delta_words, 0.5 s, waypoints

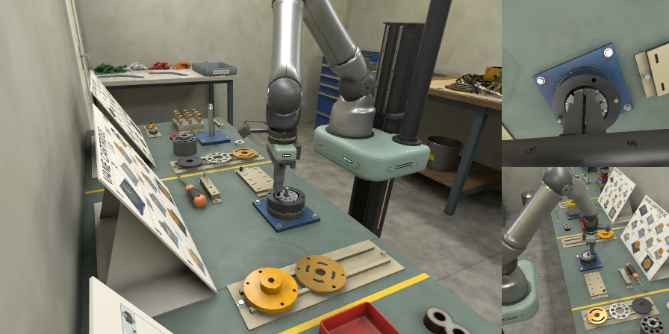R 76 368 685, 0 100 0, -12 0 99, 2. Base. Camera 447, 1 42 91, 100 -2 0

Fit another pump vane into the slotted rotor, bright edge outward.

R down 8 tipaway 0 close 2 B500500500
